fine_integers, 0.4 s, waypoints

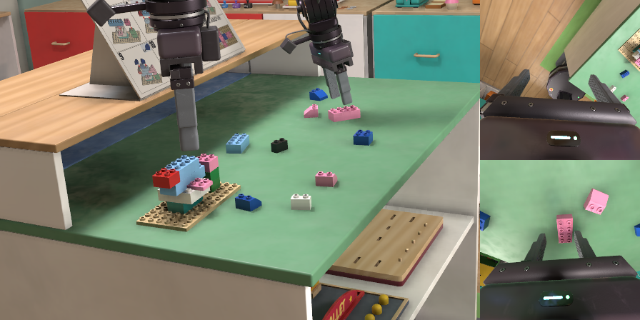R 372 -533 57, -18 -9 -98, 48 -88 -1, 52. L 492 280 247, 0 0 -100, 26 -97 0, 110. Base. Camera 241 1167 519, 20 -92 -33, -98 -18 -8
37233,-53337,5671,29883,7687,-3017,5181,49186,28039,24727,31123,4069,65,11000,0,0,0

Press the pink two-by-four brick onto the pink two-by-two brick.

36506,-54998,4323,29853,7342,-3152,5181,49209,28063,24694,31143,3916,53,11000,-5,-16,4
